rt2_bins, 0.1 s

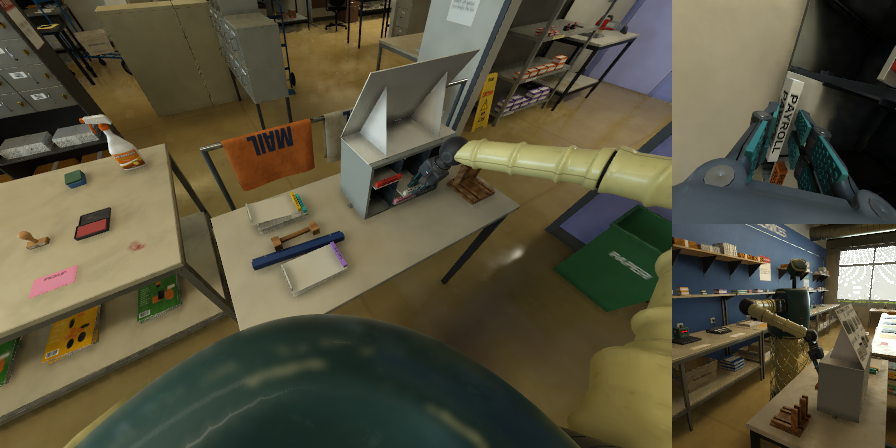R 859 -219 139, 31 22 -93, 74 55 38, 24. Base. Head 8 51. Camera 125 9 766, 62 9 -78, 14 -99 0

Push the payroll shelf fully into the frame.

0 130 130 129 134 120 128 201 128 128 128 128 128
